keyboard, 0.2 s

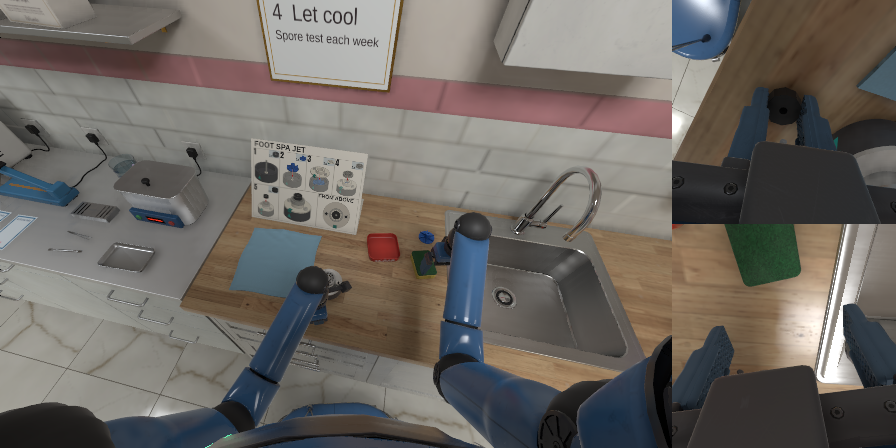R 313 726 405, -1 100 8, 100 1 4, 94. L -55 819 297, 0 100 0, -19 0 98, 27. Base. Camera 840, 0 78 62, 100 0 0

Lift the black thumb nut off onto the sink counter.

L> z17
